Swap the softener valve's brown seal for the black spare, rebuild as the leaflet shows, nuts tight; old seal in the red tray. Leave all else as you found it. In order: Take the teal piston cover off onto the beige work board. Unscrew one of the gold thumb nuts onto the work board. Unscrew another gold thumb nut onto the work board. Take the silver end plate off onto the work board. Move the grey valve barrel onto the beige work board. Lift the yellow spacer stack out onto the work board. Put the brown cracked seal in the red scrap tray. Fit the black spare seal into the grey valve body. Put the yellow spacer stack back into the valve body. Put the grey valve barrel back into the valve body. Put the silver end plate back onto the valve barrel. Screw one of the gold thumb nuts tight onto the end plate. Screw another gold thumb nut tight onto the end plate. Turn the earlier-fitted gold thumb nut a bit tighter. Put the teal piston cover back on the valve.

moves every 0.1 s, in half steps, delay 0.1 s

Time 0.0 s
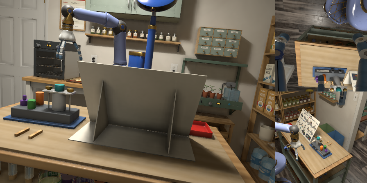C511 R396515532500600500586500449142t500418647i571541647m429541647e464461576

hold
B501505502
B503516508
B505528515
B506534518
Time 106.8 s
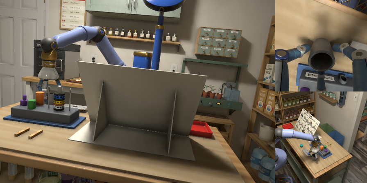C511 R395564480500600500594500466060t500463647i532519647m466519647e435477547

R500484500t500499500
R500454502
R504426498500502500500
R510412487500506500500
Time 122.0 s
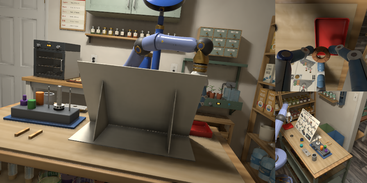C511 R568550453499600500579501439037t500473646i523513647m478513646e505489506

R520520501t500506498i490494496m509496497
Rt500505498i492495497m508497497
hold
R498498500500500498500
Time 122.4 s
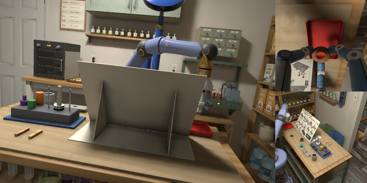C511 R572553454499600500579500439037t500473646i523513647m477513646e509492505

hold
hold
R506528503500504500500
R513556504500506500500
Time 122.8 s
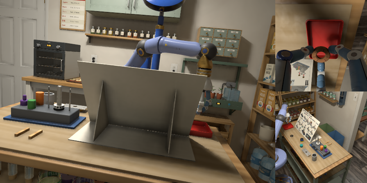C511 R572554454500600500579500439038t500473646i524513647m478513646e508492505

R512570502500506500500
R508570503500506500500t500507498i491494496m508496497
R504558503t500508498i490494496m509495497
R502540502t500508497i488493495m511495496
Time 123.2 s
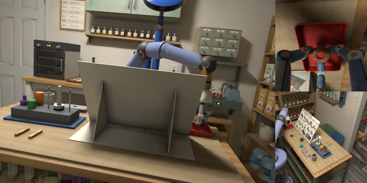C511 R574568454500600500576501435037t500473646i524513647m478513646e509495503

R500526500t500507498i490494496m509496497
R500516500t500505498i492495497m507497497
R498508500
hold
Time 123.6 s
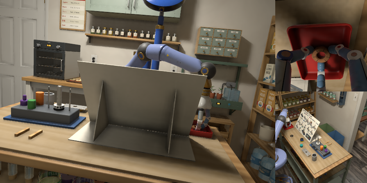C511 R574573454500600500576500435037t500473646i523513646m477513646e510496502

Rt500507498i491494497m509496497
Ri490494496m510495496
R500500500500500500500t500508497i489493496m511494496
hold
hold
